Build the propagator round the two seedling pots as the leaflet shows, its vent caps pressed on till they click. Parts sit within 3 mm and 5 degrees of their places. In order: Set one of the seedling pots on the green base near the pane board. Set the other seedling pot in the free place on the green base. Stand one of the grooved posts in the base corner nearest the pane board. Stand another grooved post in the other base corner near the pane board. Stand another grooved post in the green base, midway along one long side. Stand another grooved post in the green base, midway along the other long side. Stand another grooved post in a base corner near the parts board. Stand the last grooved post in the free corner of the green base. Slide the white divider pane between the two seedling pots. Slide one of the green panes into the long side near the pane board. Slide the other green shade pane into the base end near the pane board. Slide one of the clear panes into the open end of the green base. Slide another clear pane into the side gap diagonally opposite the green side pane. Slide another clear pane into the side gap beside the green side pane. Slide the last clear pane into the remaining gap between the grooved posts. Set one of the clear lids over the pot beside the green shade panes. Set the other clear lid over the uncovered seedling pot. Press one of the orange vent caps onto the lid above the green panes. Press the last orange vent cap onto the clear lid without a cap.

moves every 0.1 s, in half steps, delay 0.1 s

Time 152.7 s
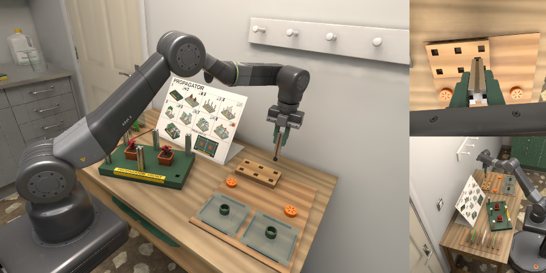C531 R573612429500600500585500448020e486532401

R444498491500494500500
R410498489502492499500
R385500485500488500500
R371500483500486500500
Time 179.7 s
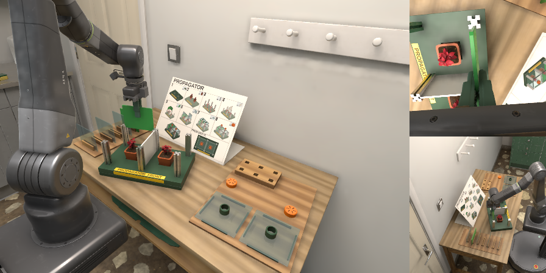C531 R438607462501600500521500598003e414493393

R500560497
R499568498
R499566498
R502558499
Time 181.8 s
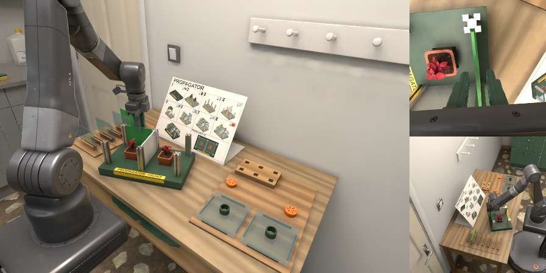C531 R438619463500600500521500598024e414495401

R464464566498514501500
R447484598500520500500
R440496611500524500500
R440500611500524500500
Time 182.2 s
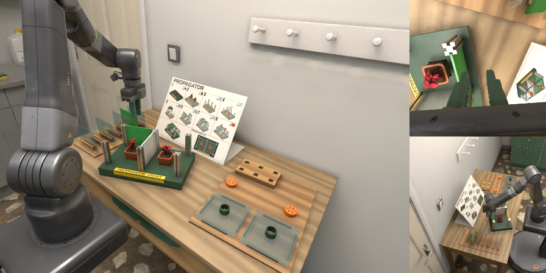C531 R431611477500600500531500595024e411497405

R441504610501524502500
R443508608503524500500
R445516604503522500500
R451524593501520502500
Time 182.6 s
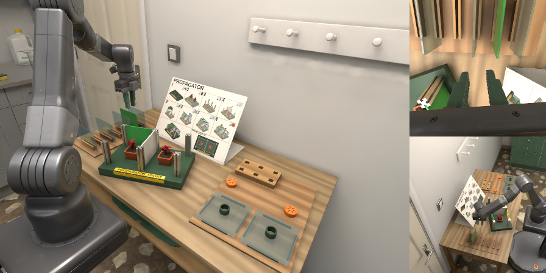C531 R418612502500600499548500587024e406507422

R466530562501514502500
R482532530503508500500
R494518509
hold
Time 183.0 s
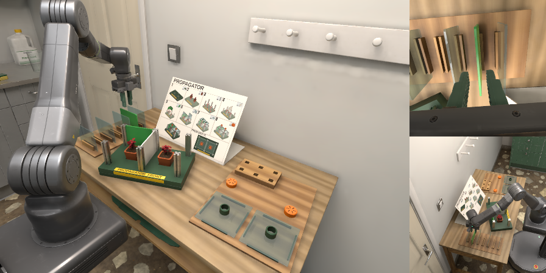C531 R410619517500600500558500582024e402517434

R500498497500500500500
hold
hold
R505516496
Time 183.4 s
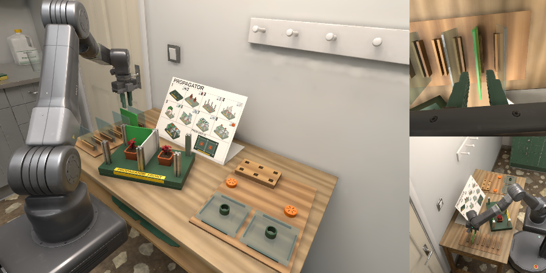C531 R410620517500600500558500581024e402518435

R509536496
R509554496
R504560495
R500552497
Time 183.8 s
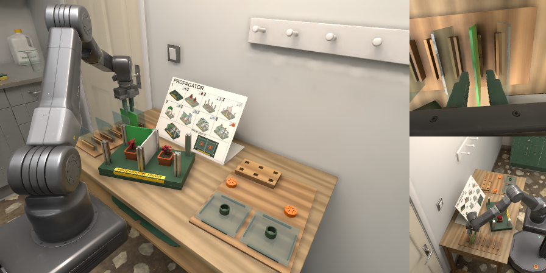C531 R411629517500600500558500581024e402521438

R500538497
R500520497
hold
hold
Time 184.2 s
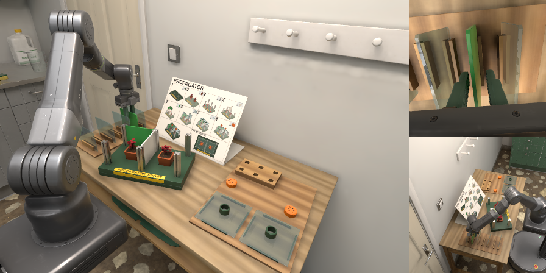C531 R411636517500600500558500581024e402524441

R500496497500500500476
hold
hold
hold
hold
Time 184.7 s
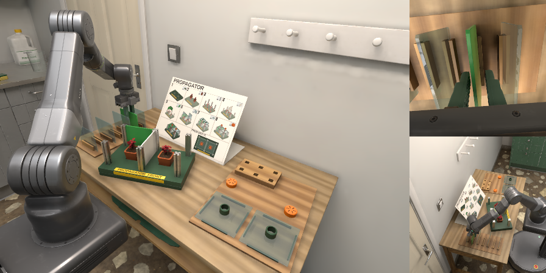C531 R411636517500600500558500581010e402524441

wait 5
R499498496
hold
hold
R499474496
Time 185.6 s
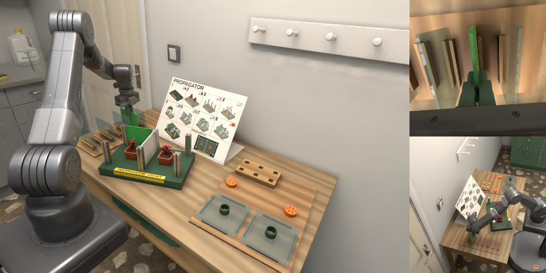C531 R411636517500600500558500581003e402524441

R499446496
R501422494
R501410494500502500500
R502402489500504500500
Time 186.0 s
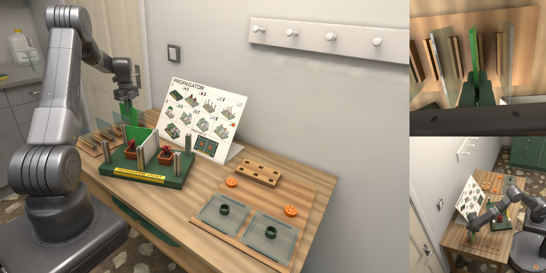C531 R411626516500600500558500581003e402520437

R501402484500506500500
R501418484500506500500
R502442489500504500500
R501470494500502500500
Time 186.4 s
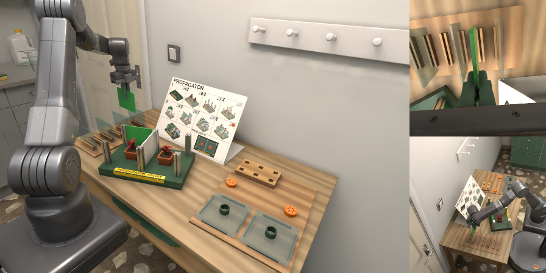C531 R411606514500600500561500579003e403512429

hold
hold
hold
R501482484500506500500
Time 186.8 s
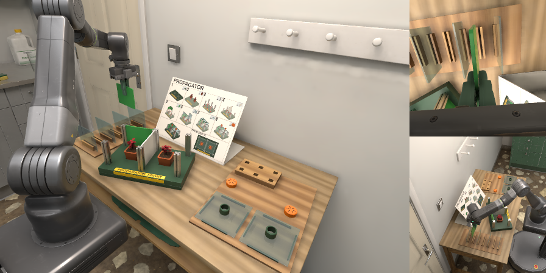C531 R411603514500600500562500578003e403511427

R504464468500514500500
R506460434500530500500
R509466404500546500500
R511474386500554500500
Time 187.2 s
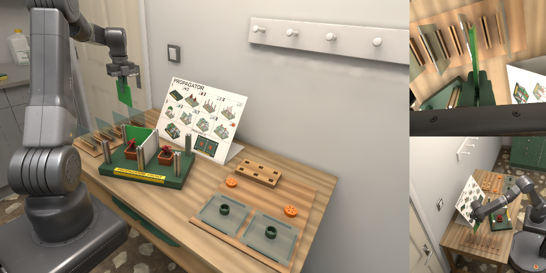C531 R412597504500600500575500567003e404506420

R511484379500558500500
R509490377500560500500
R511492376500560500500
R511494376498558501500
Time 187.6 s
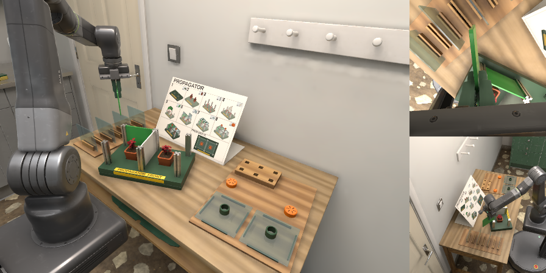C531 R414593477500600501596500528003e406494397

R511498379498558501500
R510512389498554501500
R509526407500544500500
R506534446499526498500
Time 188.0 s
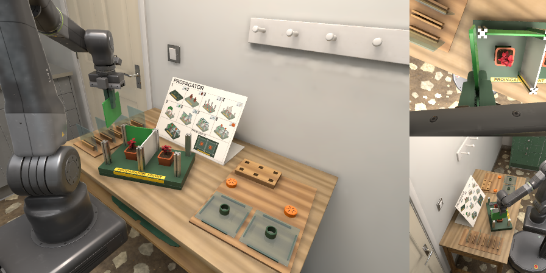C531 R416595452500600500599500486003e408488375

R503536483
R501524502
R501508502
hold
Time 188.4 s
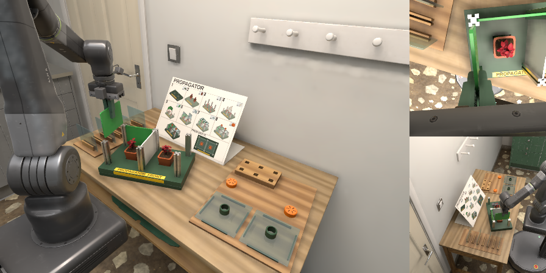C531 R417601448501600500598499479003e408488374

hold
hold
R500500500
hold
R500500500
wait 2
R500502500
R500506500
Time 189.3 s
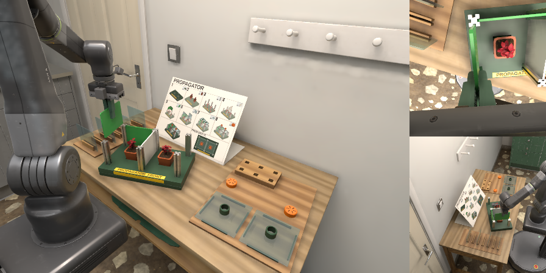C531 R417602448501600500598499479003e408488374

R502510499
R502510499
R503510500
R502510499
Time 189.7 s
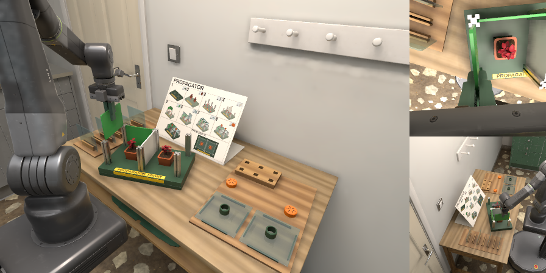C531 R417604448500600500598499479003e408488375

R502510499
R500510500
R500506500
hold
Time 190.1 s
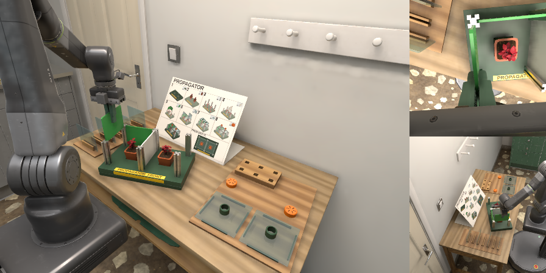C531 R417606448500600500598499479003e408489377

hold
R500520497
R500542497
R500560500
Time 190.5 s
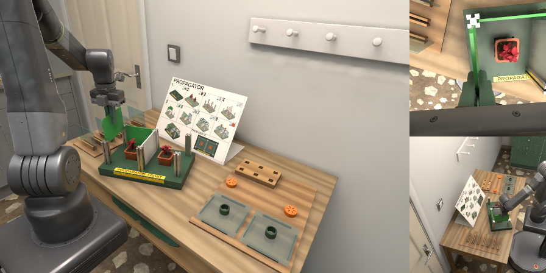C531 R417609448500600500598499479003e408489379

R500568500
R502568499
R502558499
R502544499
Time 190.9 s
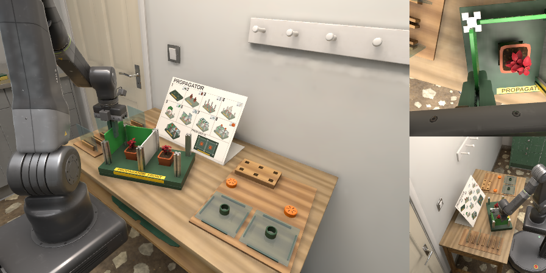C531 R417624448500600500598499479003e406492391

R500528497
R500512497
hold
hold
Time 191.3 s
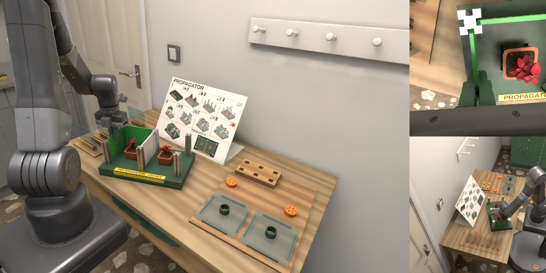C531 R417629448500600500598500479004e406494397

R502502499501500502521
hold
hold
hold
hold
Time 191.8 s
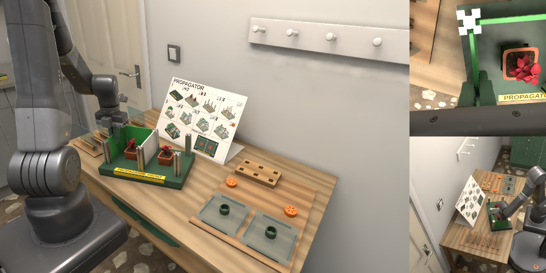C531 R417629448500600500598500479015e406494398

hold
R499488498
R499470498
R502454499
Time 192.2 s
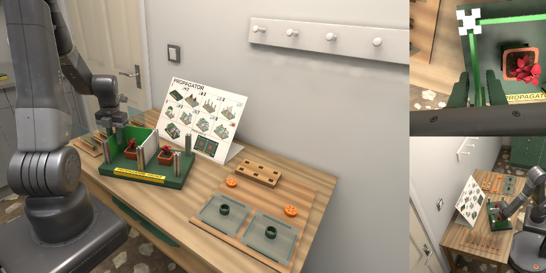C531 R417629448500600500598500479025e406494397

R502448499
R494446509500494500500
R483444525500480500500
R465454550499458498500
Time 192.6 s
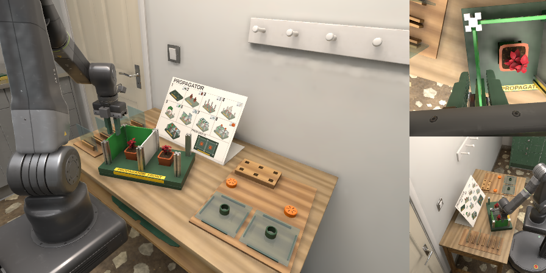C531 R416618449500600500598500481025e407491387

R444474580499432498500
R431494602500416500500
R427504607500412500500
R431510602500414500500
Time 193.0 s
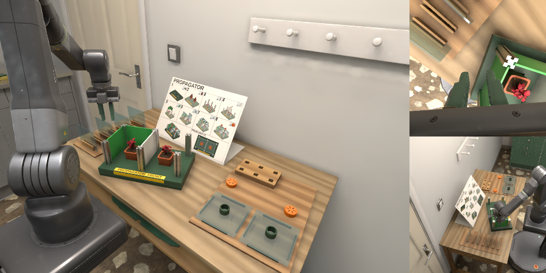C531 R405611466501600500596500527025e403493395

R435520597501420502500
R449528576501436502500
R470534544501460502500
R486528518501482502500
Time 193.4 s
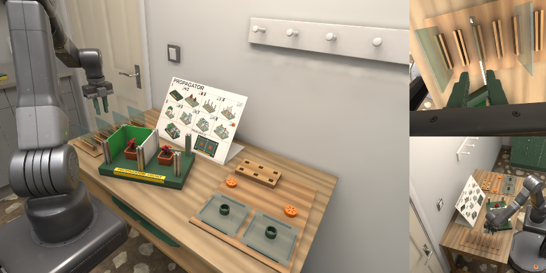C531 R391616487501600499565500576025e395502412

hold
R502502499
hold
R500500497500500500500
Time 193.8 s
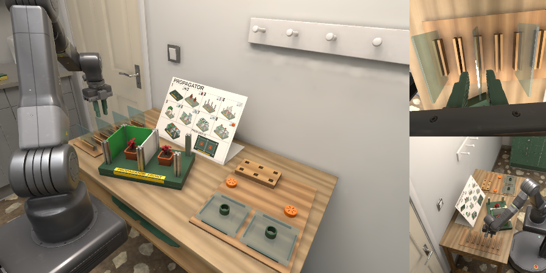C531 R389620489500600500558500581025e393504416

hold
R500498497
hold
R499498496
hold
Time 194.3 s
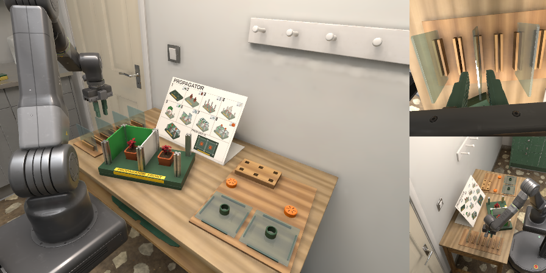C531 R389620489500600500558500581025e393504416

R500498497
hold
R502502499
R503518498
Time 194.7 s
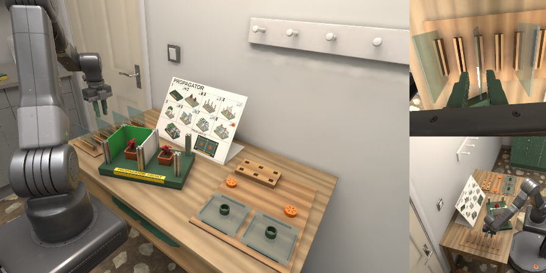C531 R389620489500600500558500581025e393504416

R506536495
R506550495
R503558498
R502554499
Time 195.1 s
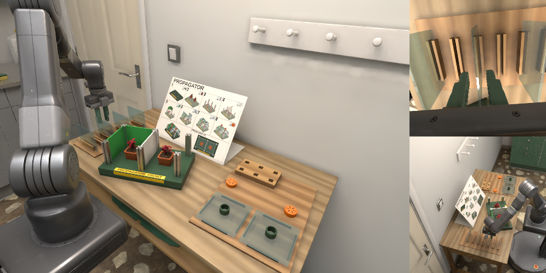C531 R390629489500600500558500581025e393507419

R502540496
R500520497
hold
hold
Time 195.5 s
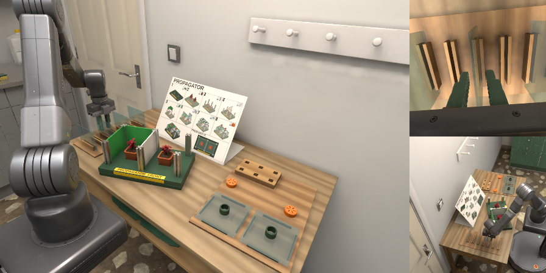C531 R390636489500600499558500581025e391511424

R502498499500500500476
hold
R500498497
hold
hold
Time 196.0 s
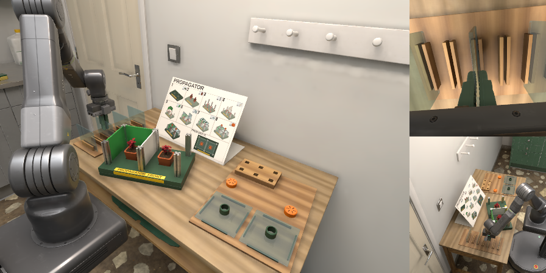C531 R390636489500600499558500581004e391511425

hold
R500474497
R500446497
R502424496
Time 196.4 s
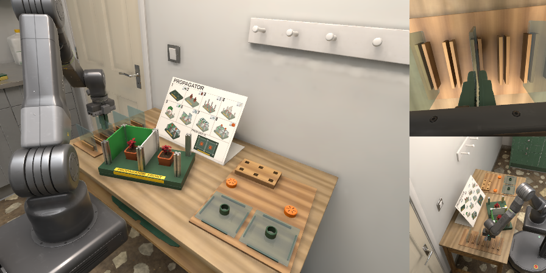C531 R390634489500600500558500581003e392510423

R504412495
R507402492500502500500
R511402492500504500500
R513420491500504500500
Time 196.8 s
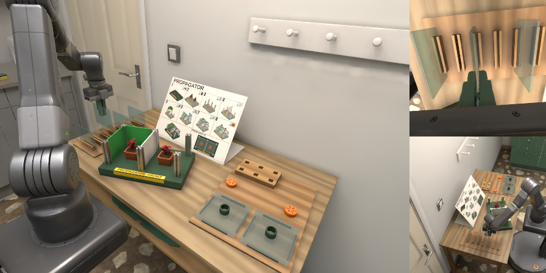C531 R391616488500600500559500581003e395502413

R510444493
R505472496500502500500
R502490499
R502498499
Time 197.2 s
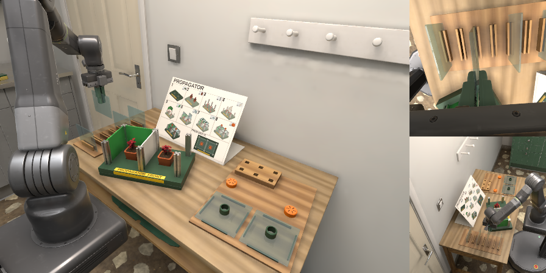C531 R393603487500600500561500580003e397499406

hold
hold
hold
R511482492500504500500
R527466483500510500500
